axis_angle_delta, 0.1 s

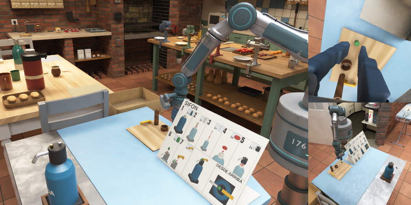R 304 -551 880, 10 -1 -99, 99 -9 10, 26. Base. Camera 1193 139 1496, -67 -63 -40, -70 72 3

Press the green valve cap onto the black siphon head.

position: 0.5 0.5 -1.7; rotation: -0.34 -0.72 -0.60 0.2
